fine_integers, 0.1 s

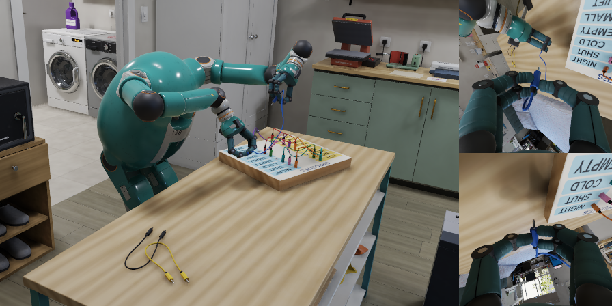R 526 -145 121, 59 5 -80, 27 93 26, 4, tips 0 -12 129, 12 9 130, -12 9 130. L 560 -20 304, -7 -71 -70, 32 65 -69, 3, tips 0 12 130, 12 -10 132, -12 -5 130. Base. Camera 1202 -1525 705, -45 82 -35, 87 50 6
52594,-14500,12092,4471,24801,2196,447,0,-1221,12872,1151,942,13039,-1152,930,13027,56028,-1970,30424,5001,27901,-11922,265,0,1228,12967,1152,-1032,13174,-1151,-462,12959,0,0,0

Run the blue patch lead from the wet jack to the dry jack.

54264,-9648,10902,4425,24520,387,0,0,267,11757,1152,-160,12493,-1152,-158,12471,57392,-2556,31256,4907,27813,-12312,0,0,833,12768,1152,-228,12675,-1151,-562,12959,-9,-6,-1
